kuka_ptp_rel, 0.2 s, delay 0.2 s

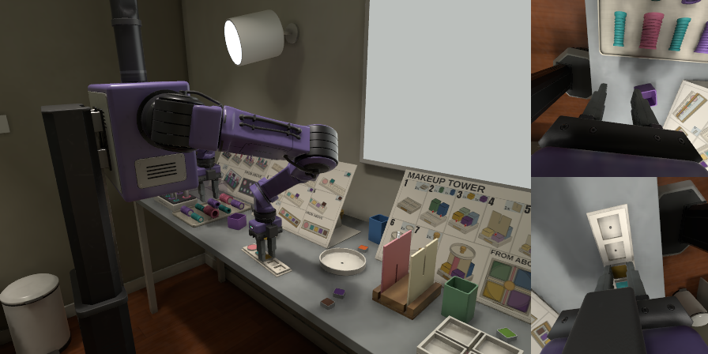R joints 77 23 59 103 49 70 -21, 368 -57 24, 0 0 -100, -100 -2 0, 27. L joints 123 74 25 134 -89 -71 -10, 329 290 132, 0 0 -100, 100 2 0, 44. Torso joints 833. Base. Camera -150 -916 570, 50 82 -28, 85 -53 -4

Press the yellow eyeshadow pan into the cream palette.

R: PTP_REL {A1 0.00, A2 -0.02, A3 0.00, A4 -0.09, A5 0.10, A6 -0.02, A7 -0.08}
R: GRIP(0.0)
L: PTP_REL {A1 -0.19, A2 -0.19, A3 0.06, A4 -0.16, A5 -0.03, A6 0.21, A7 -0.06}
